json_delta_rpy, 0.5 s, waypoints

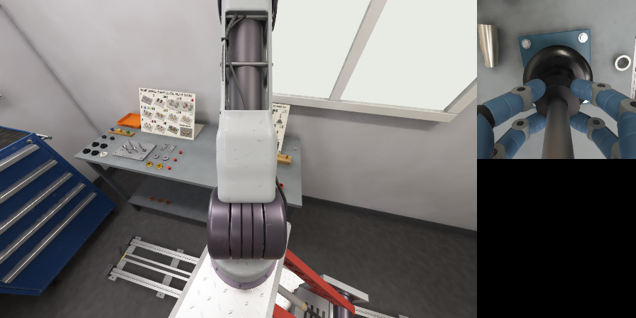R 385 -427 923, 0 -1 -100, -9 100 -1, 23, tips 19 -17 146, 18 21 145, -18 20 145, -18 -18 146. Base. Camera 160 117 1518, 28 -63 -72, -91 -41 0

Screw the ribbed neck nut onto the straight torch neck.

{"arm": {"position": {"x": -1.8, "y": -0.8, "z": 0.0}, "rotation": {"roll": 0.5, "pitch": -0.4, "yaw": -56.5}, "grip": 0.06, "thumb": {"thumb_x": -1.2, "thumb_y": 24.8, "thumb_z": -12.9}, "index": {"index_x": 2.0, "index_y": -35.6, "index_z": -18.4}, "middle": {"middle_x": 2.0, "middle_y": -33.6, "middle_z": -17.4}, "ring": {"ring_x": 2.0, "ring_y": 32.8, "ring_z": -17.5}}, "base": {"forward": 0.1, "left": 0.0, "turn_left": 0.0}}
